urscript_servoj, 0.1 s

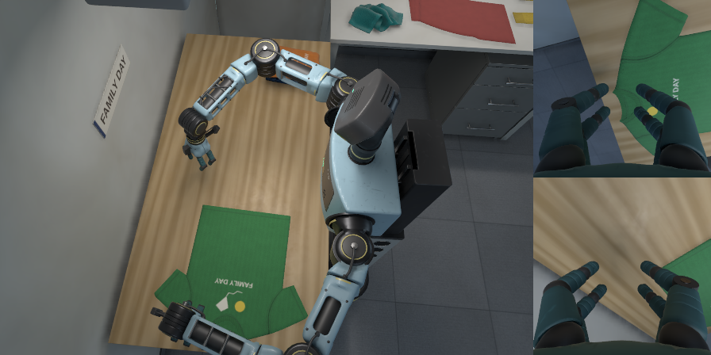R joints 94 33 -103 86 92 -76 -84, 538 -138 922, 7 3 -100, -72 69 -3, 54, tips 19 -38 131, 19 32 131, -19 31 131, -19 -31 131. L joints 85 72 -92 92 -91 79 -85, 491 404 918, 6 -4 -100, -26 -96 2, 35, tips 19 26 131, 19 -25 131, -19 -25 131, -19 25 131. Torso joints 696. Base. Camera 263 468 2039, 3 -44 -90, -100 -6 0
servoj([1.6480, 0.5832, -1.8015, 1.5040, 1.6126, -1.3198, -1.4659]) # right
rq_move(132) # right
set_thumb([0.019, -0.038, 0.131]) # right
set_index([0.019, 0.032, 0.131]) # right
set_middle([-0.019, 0.031, 0.131]) # right
set_ring([-0.019, -0.031, 0.131]) # right
servoj([1.4921, 1.2599, -1.6068, 1.6091, -1.5872, 1.3843, -1.4853]) # left
rq_move(175) # left
set_thumb([0.019, 0.026, 0.131]) # left
set_index([0.019, -0.025, 0.131]) # left
set_middle([-0.019, -0.025, 0.131]) # left
set_ring([-0.019, 0.025, 0.131]) # left
set_torso([0.696])
set_base([0.000, 0.000, 0.0000])

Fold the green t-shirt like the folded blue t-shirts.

servoj([1.6246, 0.4894, -1.8056, 1.4512, 1.5797, -1.2838, -1.2144]) # right
rq_move(141) # right
set_thumb([0.019, -0.037, 0.131]) # right
set_index([0.019, 0.038, 0.131]) # right
set_middle([-0.019, 0.038, 0.131]) # right
set_ring([-0.019, -0.038, 0.131]) # right
servoj([1.4813, 1.1395, -1.6158, 1.5229, -1.5907, 1.3324, -1.5383]) # left
